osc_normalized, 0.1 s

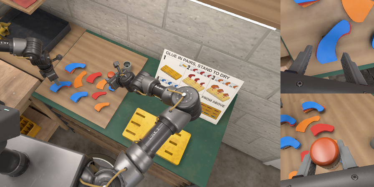R 579 -44 159, 34 69 -64, 90 -44 0, 39. L 510 276 85, 0 0 -100, -63 -78 0, 59. Base. Camera 75 -356 1116, 43 12 -90, 29 -96 1

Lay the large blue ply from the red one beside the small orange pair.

[0.000, 0.000, 0.000, 0.000, 0.000, 0.000, 0.47, -0.003, 0.000, -0.029, 0.000, 0.000, 0.000, -0.07, 0.000, 0.000, 0.000]
